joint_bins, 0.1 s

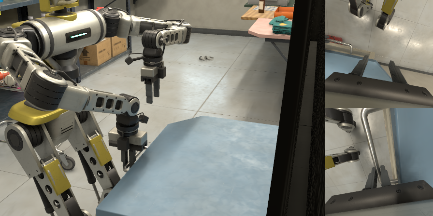R joints 81 27 -113 107 -106 67 -18, 360 -84 756, -1 0 -100, 98 22 -1, 12. L joints 72 52 -77 137 82 -97 96, 292 163 898, 0 0 -100, -22 98 0, 59. Torso joints 378. Camera 1049 -976 1412, -49 78 -38, 85 53 0

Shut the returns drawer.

128 128 128 127 128 128 128 0 128 128 128 128 128 128 128 136 128
